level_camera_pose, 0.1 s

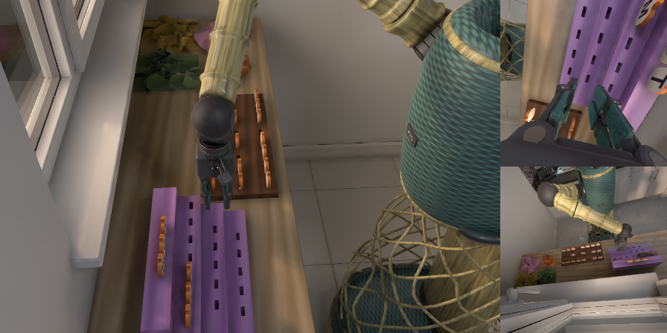R -69 860 802, 0 100 0, -100 0 -6, 30. Camera 1026, 1 69 72, 100 -1 0
R483715450500600500400500494030

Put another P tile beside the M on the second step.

R487717464500600501400500494030
